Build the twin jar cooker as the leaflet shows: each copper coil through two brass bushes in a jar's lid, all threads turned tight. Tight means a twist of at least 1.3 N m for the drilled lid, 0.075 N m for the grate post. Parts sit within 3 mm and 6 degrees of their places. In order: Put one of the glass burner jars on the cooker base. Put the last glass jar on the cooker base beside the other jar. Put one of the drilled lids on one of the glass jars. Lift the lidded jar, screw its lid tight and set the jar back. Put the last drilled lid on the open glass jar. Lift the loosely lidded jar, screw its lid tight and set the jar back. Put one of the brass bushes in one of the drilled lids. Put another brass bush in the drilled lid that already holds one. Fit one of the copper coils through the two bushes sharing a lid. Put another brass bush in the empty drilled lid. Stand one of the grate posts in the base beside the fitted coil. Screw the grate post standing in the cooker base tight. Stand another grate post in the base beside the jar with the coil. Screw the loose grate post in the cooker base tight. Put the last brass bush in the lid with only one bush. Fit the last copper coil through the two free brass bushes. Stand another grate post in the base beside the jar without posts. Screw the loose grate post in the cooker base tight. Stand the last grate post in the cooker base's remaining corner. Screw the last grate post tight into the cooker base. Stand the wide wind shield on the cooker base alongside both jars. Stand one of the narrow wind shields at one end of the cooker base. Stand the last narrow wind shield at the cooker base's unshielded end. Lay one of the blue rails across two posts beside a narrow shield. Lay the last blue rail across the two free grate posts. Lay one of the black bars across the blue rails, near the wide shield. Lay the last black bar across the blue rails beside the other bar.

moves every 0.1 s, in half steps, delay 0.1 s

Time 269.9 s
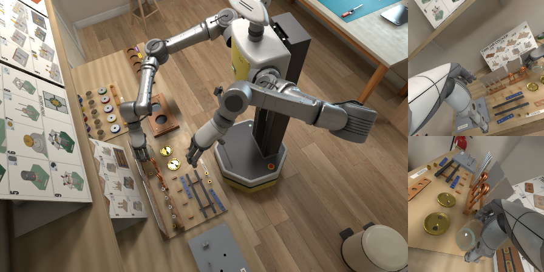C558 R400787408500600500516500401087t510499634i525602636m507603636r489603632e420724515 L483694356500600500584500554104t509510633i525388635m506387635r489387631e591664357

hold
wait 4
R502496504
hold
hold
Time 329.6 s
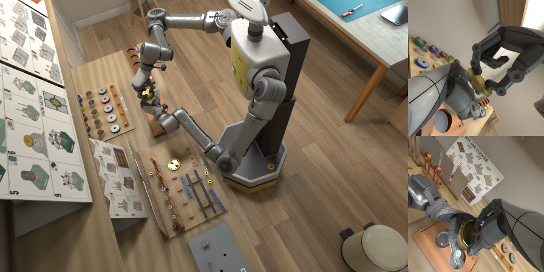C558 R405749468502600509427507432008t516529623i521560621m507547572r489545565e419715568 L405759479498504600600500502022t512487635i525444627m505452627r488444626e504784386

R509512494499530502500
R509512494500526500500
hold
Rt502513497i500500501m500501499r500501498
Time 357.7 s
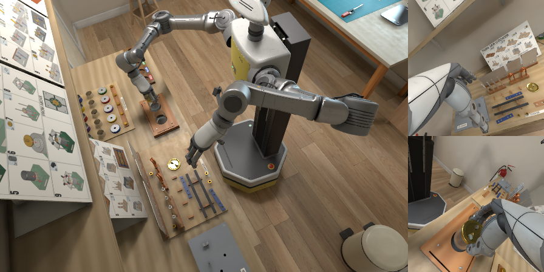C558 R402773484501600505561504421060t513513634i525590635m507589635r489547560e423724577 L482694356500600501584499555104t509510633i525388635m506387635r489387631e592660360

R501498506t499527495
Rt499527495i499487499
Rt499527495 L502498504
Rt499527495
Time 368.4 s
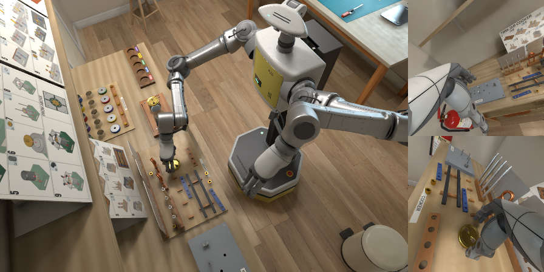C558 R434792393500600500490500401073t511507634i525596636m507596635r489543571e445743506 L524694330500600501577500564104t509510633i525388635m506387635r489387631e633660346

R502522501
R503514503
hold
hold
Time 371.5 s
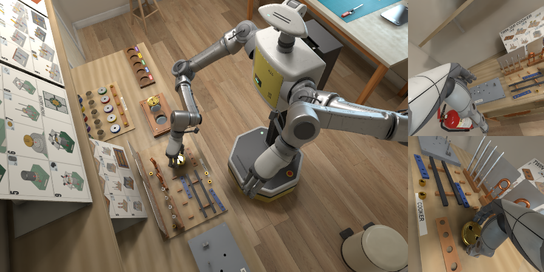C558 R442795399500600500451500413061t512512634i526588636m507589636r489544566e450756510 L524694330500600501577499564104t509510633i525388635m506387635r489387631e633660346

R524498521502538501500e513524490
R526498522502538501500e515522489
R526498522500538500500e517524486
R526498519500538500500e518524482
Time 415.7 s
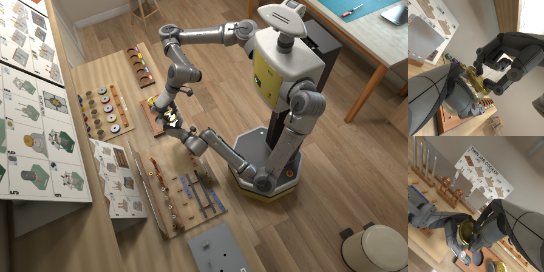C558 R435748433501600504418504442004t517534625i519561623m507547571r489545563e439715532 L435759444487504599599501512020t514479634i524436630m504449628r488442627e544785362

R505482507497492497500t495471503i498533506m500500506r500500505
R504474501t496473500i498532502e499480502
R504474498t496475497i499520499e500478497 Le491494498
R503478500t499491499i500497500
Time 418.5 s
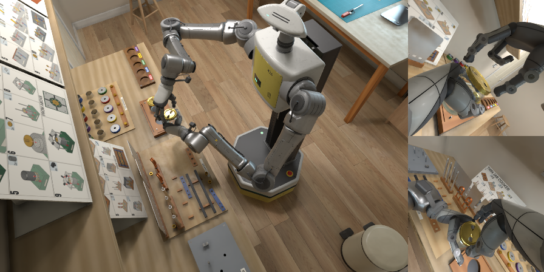C558 R436744435502600502440503420071t512509634i525596636m507596635r489543571e440713541 L434758445486509599599500514020t514479634i525436630m504449628r488442627e543786365

R503512500
R503512500i500501500m500501500
hold
R503502500
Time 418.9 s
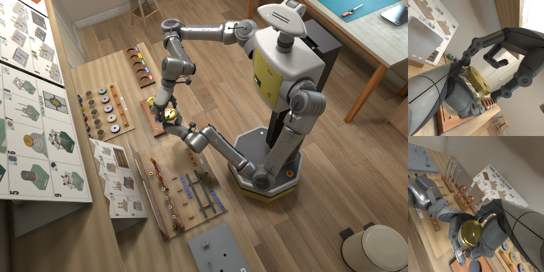C558 R436747434503600501441503420075t511505634i526597636m507597635r490543572e441714541 L434758445486509599599500514020t514479634i525436630m504449628r488442627e543786365

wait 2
Rt500501500i500499500m500498500
Rt501504500i500496500m500495500
hold
Rt501504500i500496500m500495500
Rt501504500i500496500m500495500
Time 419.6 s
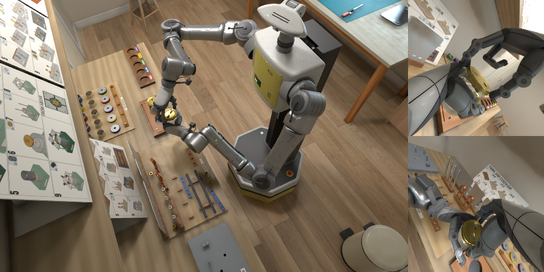C558 R436747434502600501441503420069t512508634i526595636m507592635r490543572e441715541 L434758445486508599599500514020t514479634i525436630m504449628r488442627e543786365

Ri500496500m500495500
Rt500499500i500496500m501500500
Ri500495500
Rt500504500i500499500m500497500
Rt501515499i499494500m499492499r500500497
Rt502525497i499489499m499488497
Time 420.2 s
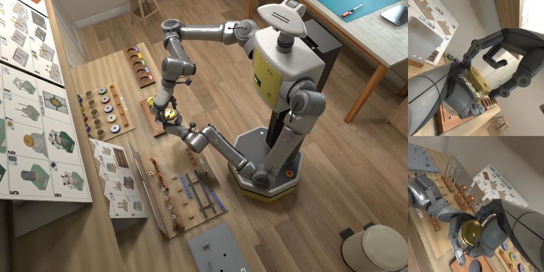C558 R436747434503600501441503420062t512511634i526590636m507589636r490543571e441715541 L434758445486509599599500515020t514479634i525436630m504449628r488442627e543786365

Rt502526496i499487499m500487497r500500497
Rt502527496i499485498m500485497r500500497
Rt501527495r500500497
Rt501527495r500500497
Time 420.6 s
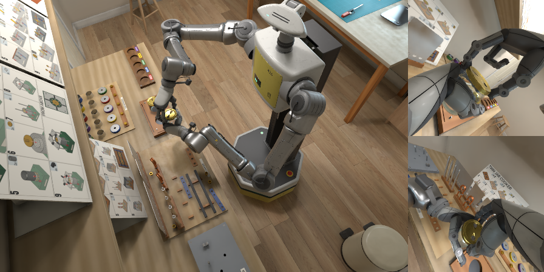C558 R436747434503600501441503420060t512512634i526589635m506588635r490543566e441715541 L434758445485509599599500515020t514479634i525436630m504449628r488442627e543786365

Rt501527495r500500497
Rt501527496r500501497
Rt501527496r500501497 Lt504478497i500505499m502506497r501505498
Rt501527496 Lt501493500i500502500m501502499r500502499
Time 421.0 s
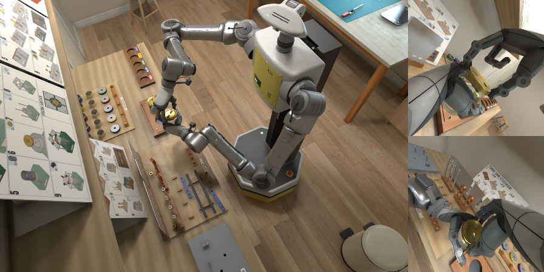C558 R436747434502600501441503420060t512512634i526589635m506588635r490544563e441715541 L434758445485509599599500515020t514479634i525436630m504449628r488442627e543786365

Rt501527496r500501498 Lt500501500i499500500m499500500r500501500
Rt501527496 Li499500500m498499500r499500500
Rt501528496r499502499 Lt500498500
Rt501528496 Lt500498500i501500500m500499500r500499500
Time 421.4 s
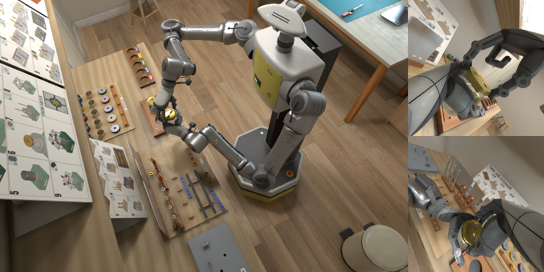C558 R436747434502600501441503420060t512512634i526588635m506587635r489546561e441715541 L434758445485509599599500515027t513484634i524434631m503447629r487441628e543786365

Rt501528495m501487497 Lt500499500i501495501m499494501r500495501
Rt501528495 Lt500501500i501488503m499487504r500490502
Rt500528495 Lt500503500i500479504m499480505r501481503
Rt500528496 Lt499506499i500475502m501477504r501480502
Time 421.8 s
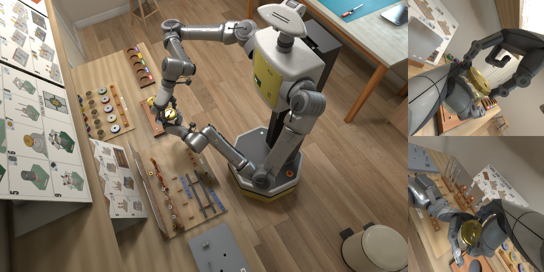C558 R436747435502600501441503420060t512512634i526588635m507587635r489547560e441715541 L434758445485509599599500515037t513485634i525424633m502438631r486432629e543786365

Rt500528496 Lt499509499i500483501m502482503r501487502
Rt500528496 Lt498512499i500490501m501481502r501487501
Rt500528495 Lt498514499i500493501m503482501r501485500
Rt500528495 Lt498514499i500492500m502484500r501484499
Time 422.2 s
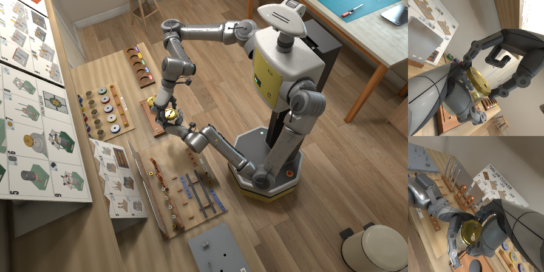C558 R436747435503600502441503420060t512512634i526588635m507587635r489547560e441715541 L434758445486509599599500514079t511499633i525400636m504408636r488408632e543786365

Rt500528495 Li500491500m502487500r501487499
Rt500528496 Lt499506500i500491499m501489499r500489500
Rt500528496 Lm501489499r500489500
Rt500528495 Lm500492500
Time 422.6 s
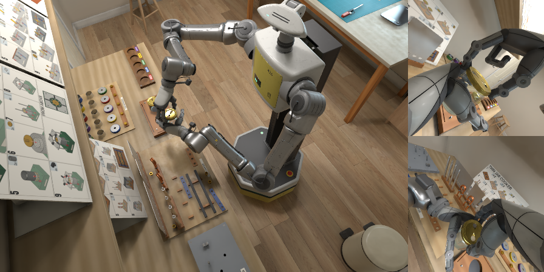C558 R436747435503600502441503420060t512512634i526588635m507587635r489547560e441715541 L434758445486509599599500514102t509510633i525390635m506393635r489392631e543786365

Rt500528495 Lt500501500i500499500
Rt500528495
Rt500528496
Rt500528496 Lt500499500
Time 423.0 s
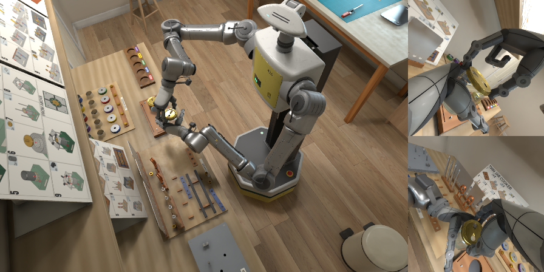C558 R436747435502600502441503420060t512512634i526588635m507587635r489547560e441715541 L434758445486509599599500515104t509511633i525388635m506387635r489387631e543786365

Rt500528495
Rt500528495 Lt500499500
Rt500528495 Lt500499500
Rt500528496 Lt500499500
Rt500528496 Lt500498500
Rt500528495
Rt500528495 Lt500497501
Rt500528495 Lt500501501
Rt500528496 Lt500502500
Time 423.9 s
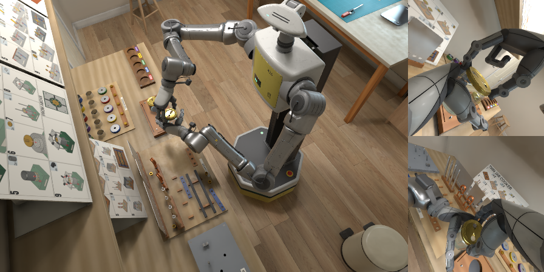C558 R436747435503600502441503420060t512512634i526588635m507587635r489547560e441715541 L434758445486509599599500514104t509507633i525388635m506387635r489387631e543786365

Rt500528496 Lt500502500
Rt500528496 Lt500501500
Rt500528495
Rt500528495
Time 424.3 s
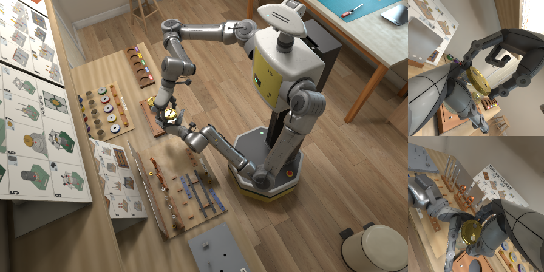C558 R436747435502600501441503420060t512512634i526588635m507587635r489547560e441715541 L434758445485509599599500515104t509511633i525388635m506387635r489387631e543786365

Rt500528495 Lt500499500
Rt500528496
Rt500528496
Rt500528495
Rt500528495
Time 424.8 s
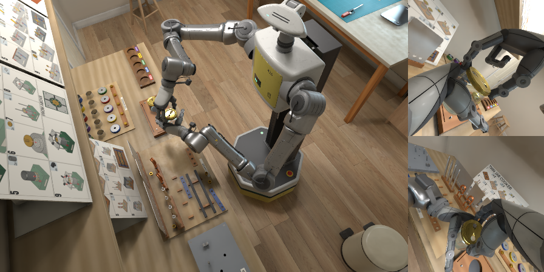C558 R436747435503600502441503420060t512512634i526588635m507587635r489547560e441715541 L434758445486509599599500514104t509510633i525388635m506387635r489387631e543786365

Rt500528495
Rt500528496i498487499 Lt500499500
Rt500528496
Rt500528495 Lt500498500
Rt500528495 L503498500t500497500
Rt500528495 L505496491
Rt500528495 L506496481t500502501
Rt500527495 L506496471
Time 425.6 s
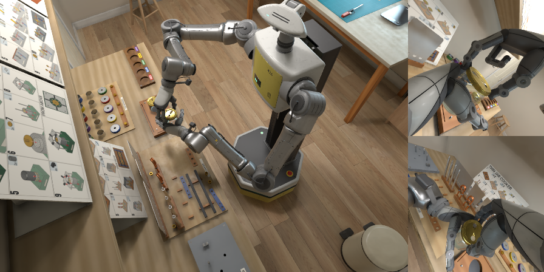C558 R436747435503600501441503420060t512512634i526589636m507588635r489547560e441715541 L434758444486509599599500514103t509507633i525388635m506387636r489387631e543785363

Rt500527495i498486498 L509496465t500502500
Rt500527495 L510494451t500501500
Rt500528496 L511492435
Rt500528496 L511490425
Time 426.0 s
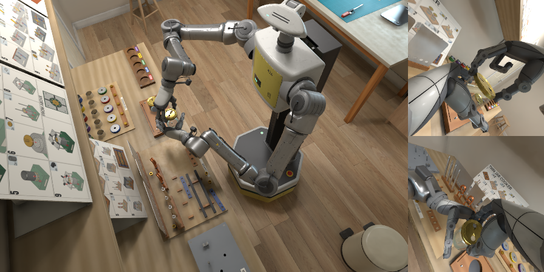C558 R436747435503600501441503420060t512512634i526588635m507587635r489547560e441715541 L436758436486509599599500515104t509510633i525388635m506387636r489387631e547780354

Rt500528496 L513490427
Rt500528496 L513492442
Rt500528496 L509494458
Rt500528496 L506496481
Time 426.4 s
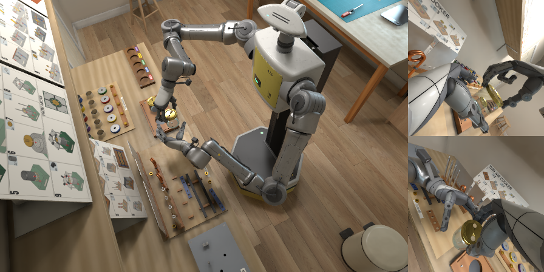C558 R436747434503600502441503420060t512512634i526588635m507587635r489547560e441715541 L438756422485509599599500515104t509510633i525388635m506387636r489387631e551772343

Rt500528496
Rt500528496
Rt500528495
Rt500528495
Rt500528495
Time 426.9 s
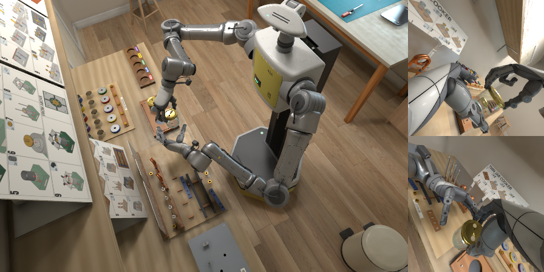C558 R436747434503600502441503420060t512512634i526588635m507587635r489547560e441715541 L438756420486509599599500514104t509510633i525388635m506387636r489387631e551771342

Rt500528496 L504486495
Rt499528496 L506466490496498499500
Rt499528496 L508440481491496498500
Rt499528495 L511416472489496498500
R498504509499494502500t499528495i498487499m500487498 L513398466486496498500
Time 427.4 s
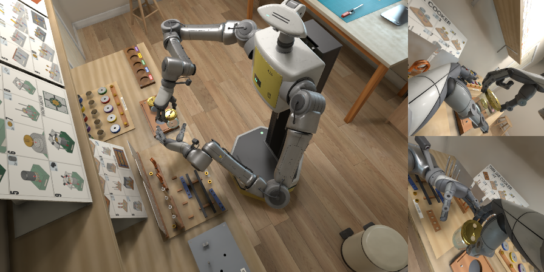C558 R436747434503600502441503420060t512512634i526588635m507587635r489547560e441715541 L439748417484513598599499516104t509510633i525388635m506387636r489387631e551767339

R485516521499482502500t499528495 L514388465486496498500
R474526533498472499500t499528495 L514388465486496498500
R468534541498466499500t499527495 L513388466486496498500
R465536544498464499500t499527495m500486497 L513388464484494497500
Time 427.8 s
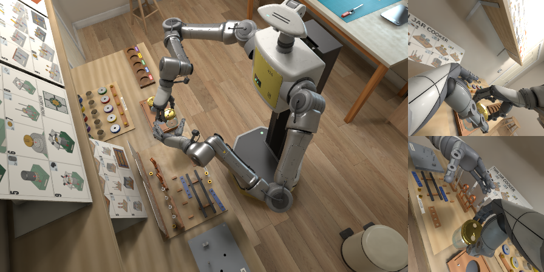C558 R432751439502600501453502412060t512512634i526589635m508588636r489547560e443717550 L441726410481523596598499519104t509510633i525388635m506387636r489387631e548752331

R466536542500462500500t499527496 L514390462484494497500
R466536542498462499500t499527496 L519392456481494497500e500392460
R466536542498462499500t499527496 L527400447478494495500
R466536542498462499500t499527495 L536416433472492492500
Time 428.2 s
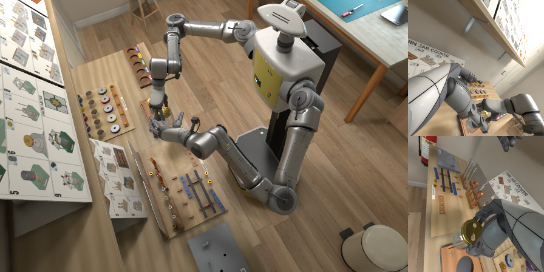C558 R425760447503600501478502402060t512512634i526589636m508588636r489547560e447717558 L444705401478535591597499524104t509510633i525388635m506387636r489387631e548731322

R466536542500462500500t499527495 L547438424468490491500
R466536542500464500500t499527495 L553458419467488490500
R466536542500464500500t499527496 L557476418465488489500
R469532539500466500500t499527496 L559488419464488487500
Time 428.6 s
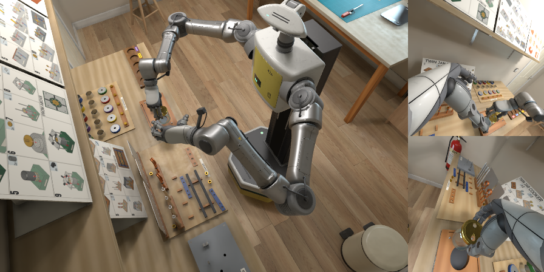C558 R418767455503600501501501400060t512512634i526589636m508588636r489547560e448719560 L451695387474552581595499531104t509510633i525388635m506387636r489387631e557716317

R474528533500470500500t499527496 L563494423464488487500
R483518523500478500500t499527496 L571496424465488486500
R492508512t499527496 L576494426465488483500
Rt499527495 L584494430465488483500
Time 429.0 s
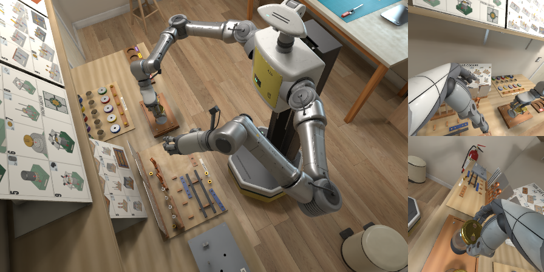C558 R412773462503600501523501403060t512512634i526589636m508588636r489547560e448722560 L466694368473575561591499541104t509510633i525388635m506387636r489387631e576700315

Rt499528495 L588496433466488484500
Rt499527496 L591498436467488483500
Rt499527496 L593498437469488481500
Rt499527496 L593498443469490481500
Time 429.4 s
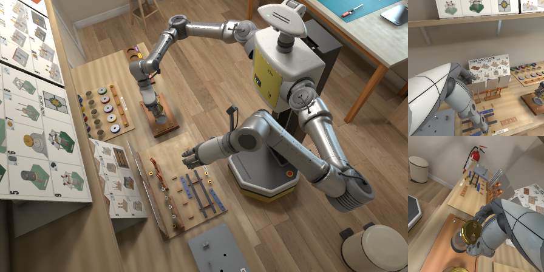C558 R412773462503600502523501403060t512512634i526589636m508588636r489547560e448722559 L481694354477588542588500548104t509510633i525388635m506387636r489387631e590691316

Rt499527496 L595498444469490481500
Rt499527496 L598496447472488481500
Rt499527496 L601498450472488481500
Rt499527496 L600498454474490481500e596418582
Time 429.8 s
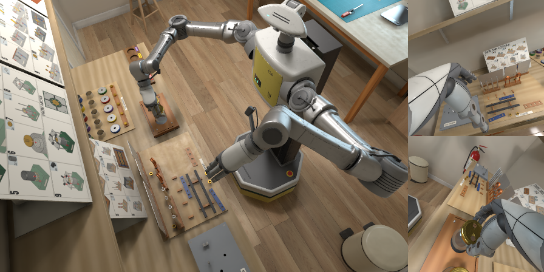C558 R412773462503600502523501403060t512512634i526589636m508588636r489547560e448722559 L503694340487597519583500556104t509510633i525388635m506387636r489387631e618672330

Rt499528496 L595498457476490482500e580436579
Rt499527496 L578498464480492486500
Rt499527496 L557498473485494490500
Rt499527496 L537500484491496492500
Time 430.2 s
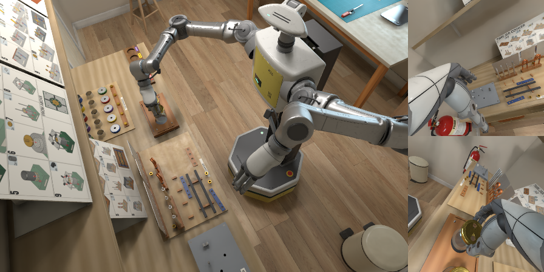C558 R412773462503600502523501403060t512512634i526589636m508588636r489547560e448722559 L521694331497600503579500561104t509510633i525388635m506387636r489387631e632661345

Rt499527496
Rt499527496
Rt499527496
Rt499527496
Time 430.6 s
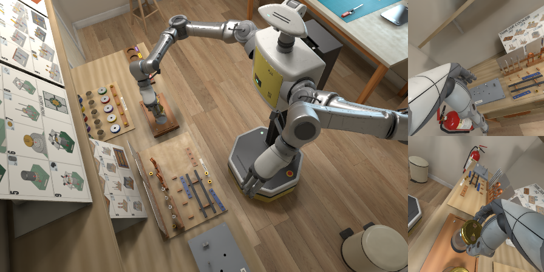C558 R412773462503600502523501403060t512512634i526589636m508588636r489547560e448722559 L524694330500600500578500562104t509510633i525388635m506387636r489387631e633660346

Rt499527496
Rt499527496
R500498503t498527496m499486497
Rt498527496 L503500503
Rt498527495
Rt498528495
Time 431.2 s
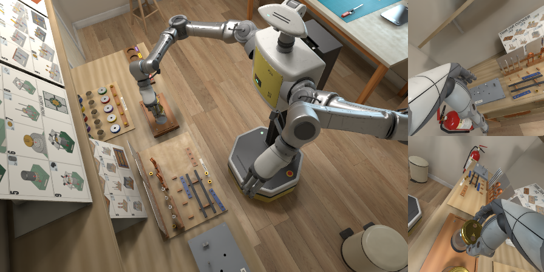C558 R412773462503600502523501403060t512512634i526589636m507588636r489547560e448722559 L524694330500600500578500562104t509510633i525388635m506387636r489387631e633660346

R503496503t498528496i499487499
Rt498527496
R500502506492498501500t498527495
R499508510484498500500t498527495
R498510514482500500500t498527495 L503498503
R500508513483500501500t498527495
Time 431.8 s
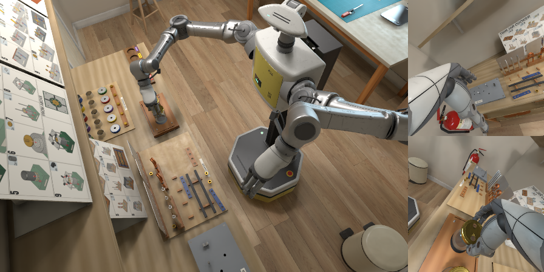C558 R412774463503600497524496403060t512512634i526589636m507588636r489547560e449723561 L524694330500600501578500562104t509510633i525388635m506387636r489387631e633660346

R502508507489500501500t498527495i498486498e508508512
R503508503t498527495
R500506500t498527496
R500506503t498528496m500487497
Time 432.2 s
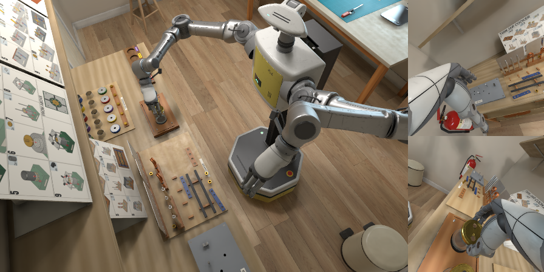C558 R412776464502599488524488404060t512512634i526588635m507587636r489547560e451725565 L524694330500600500578500562104t509510633i525388635m506387636r489387631e633660346

R500502506t498528496i499487499
R502500507t498528496
R502500504t498528495
R502502501502500501500t498528495
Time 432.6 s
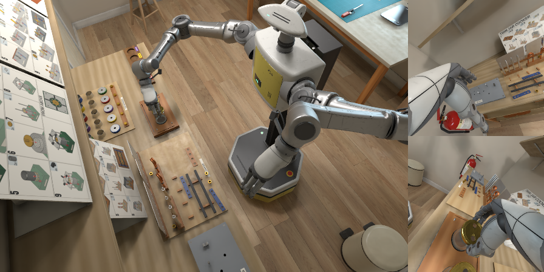C558 R411777464502599489524488404060t512512634i527588636m507587636r489547560e451726565 L524694330500600500578500562104t509510633i525388635m506387636r489387631e633660347

R503502500504500501500t498528495
R503500497506500502500t498528495
R504500495509500502500t498528495
R504500493509500502500t498527495
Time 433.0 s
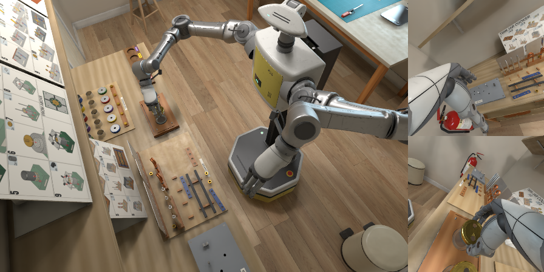C558 R411778464501600492524492403060t512512634i527588636m507587636r489547560e451725564 L524694330500600500578500562104t509510633i525388635m506387636r489387631e633660346

R505502491509500502500t498527495
R505504491509500502500t498527495
R504506493509500502500t498527496
R503508497t498527496
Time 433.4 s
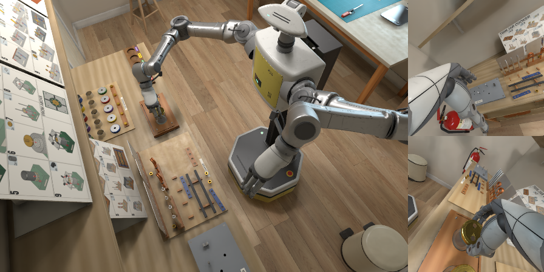C558 R412779462500600498524498403060t512512634i527588636m507587636r489547560e449725561 L524694330500600500578500562104t509510633i525388635m506387636r489387631e633660346

R503510500t498527496
R503510500t498528495
R502508501t498528495
R502506501t498528495
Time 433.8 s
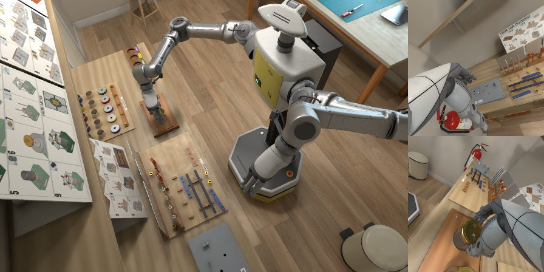C558 R412782462500600500524500403060t512512634i527588636m507587636r489547560e449726560 L524694330500600500578500562104t509510633i525388635m506387636r489387631e633660347

R502502501t498528496
Rt498527496
Rt498527496
Rt498527495
Rt498521497i498490499m500490498
Rt499507500i499497500m500496500
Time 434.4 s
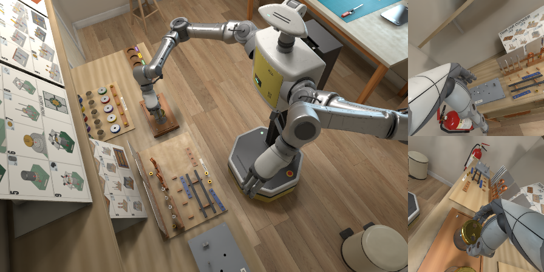C558 R412782462500600500524500403062t512511634i526589636m507589636r489547560e449726560 L524694330500600500578500562104t509510633i525388635m506387636r489387631e633660346

Rt500499500i500501500m500501500
hold
Ri500501500
Rt500499500m500501500
Rt500497500i500503500m500503500
Rt499494500i500507500m500507500r500499503
Rm500507500r500499506
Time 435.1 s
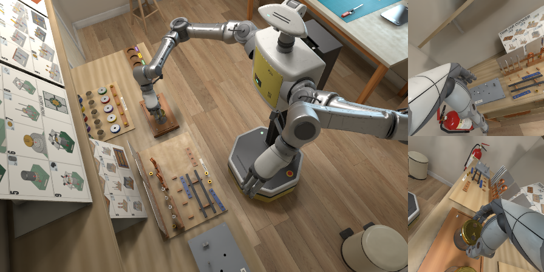C558 R412782462500600500524500403070t511507634i527594636m507593636r489546561e449726560 L524694330500600500578500562104t509510633i525388635m506387636r489387631e633660346

Rt500498500i499503500m500504500
Rr500499506
hold
R502496501r501498504
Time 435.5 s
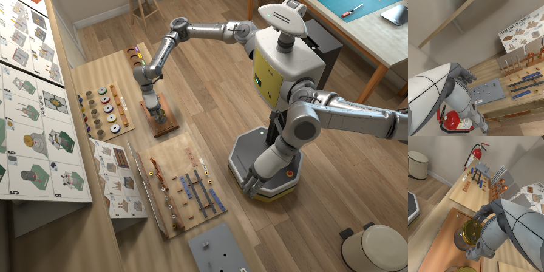C558 R412782462500600500524500403076t511505634i526597636m507597636r489545569e449726560 L524694330500600500578500562104t509510633i525388635m506387636r489387631e633660346

R502486501
R502474501
R502464501
R502462501
